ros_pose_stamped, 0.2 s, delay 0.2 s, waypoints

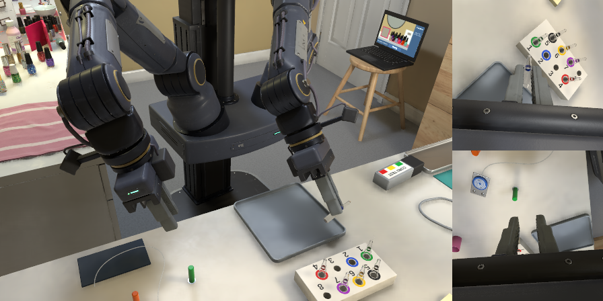R 502 -447 133, 16 30 -94, -88 47 0, 22. L 597 -166 88, 63 9 -77, 52 -79 33, 10. Camera 911 -607 558, -69 45 -57, 54 84 1
right_pose: {position: {x: 0.5024, y: -0.4472, z: 0.1330}, orientation: {x: -0.506, y: 0.845, z: 0.088, w: 0.148}}
right_gripper: {position: 0.0220}
left_pose: {position: {x: 0.5966, y: -0.1659, z: 0.0882}, orientation: {x: 0.885, y: 0.317, z: 0.333, w: 0.067}}
left_gripper: {position: 0.0100}

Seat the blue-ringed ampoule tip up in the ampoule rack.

right_pose: {position: {x: 0.5029, y: -0.4478, z: 0.1331}, orientation: {x: -0.506, y: 0.845, z: 0.088, w: 0.149}}
left_pose: {position: {x: 0.6451, y: -0.1814, z: 0.0872}, orientation: {x: 0.846, y: 0.062, z: 0.530, w: 0.009}}
left_gripper: {position: 0.0074}
